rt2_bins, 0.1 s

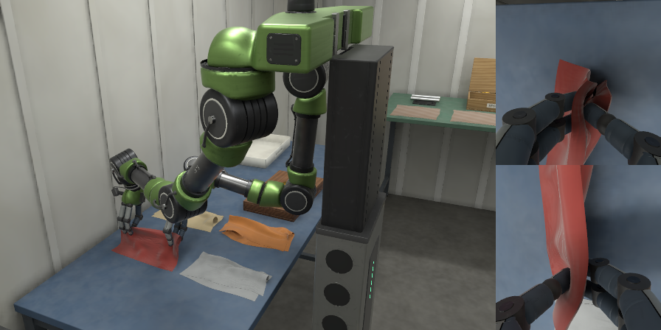R 442 -25 923, 4 33 -94, -2 -94 -33, 0, tips 0 -10 145, 12 2 147, -12 2 147. L 618 -28 920, 3 36 -93, -2 -93 -36, 0, tips 0 12 146, 12 -4 147, -12 -2 147. Base. Camera -304 1018 1690, 39 -84 -38, -91 -42 -1

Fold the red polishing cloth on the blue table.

0 128 123 126 131 127 128 255 128 128 128 128 128 128 128 128 128 127 123 126 130 129 128 255 128 128 128 128 128 128 128 128 128 128 128 128
